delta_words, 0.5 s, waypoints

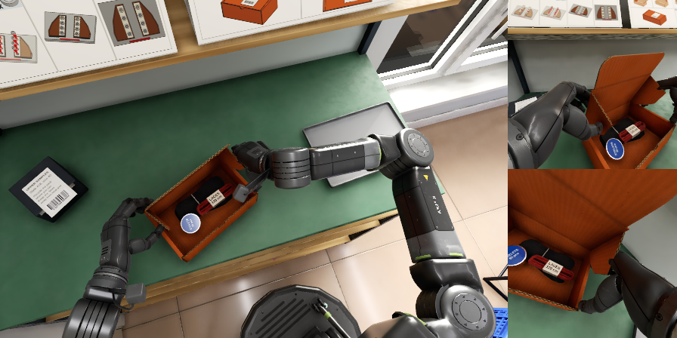R -2 714 287, -7 100 -7, -59 1 80, 73, tips 14 2 124, 22 91 126, 4 91 125, -13 91 122, -27 92 108. L -197 649 160, 44 69 58, 46 38 -80, 42, tips 14 -21 124, 21 -79 125, 4 -76 125, -12 -71 122, -27 -73 109. Base. Camera 1652, 3 92 39, 100 -3 0

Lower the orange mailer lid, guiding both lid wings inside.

R right 1 down 21 near 3 tipaway 4 tipright 2 close 5t502503501i499497500m500500500r500500500l500500500 L right 6 down 6 near 9 ccw 1 close 2t501500501i500502500m500501500r500500500l500500500 B500500500
